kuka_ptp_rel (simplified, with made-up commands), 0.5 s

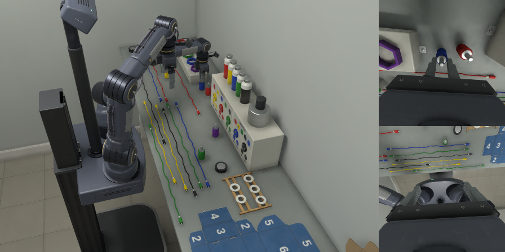R joints -62 12 -14 77 -11 106 46, 307 -40 471, 0 0 -100, 0 -100 0, 110. L joints 28 69 22 22 -39 83 -19, 634 482 77, 0 0 -100, -1 -100 0, 26. Torso joints 585. Base. Camera 19 -1293 1301, 22 73 -65, 96 -29 0

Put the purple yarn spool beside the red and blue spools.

L: PTP_REL {A1 -1.83, A2 -10.15, A3 3.49, A4 13.63, A5 -2.16, A6 0.63, A7 8.63}
L: GRIP(37.1)
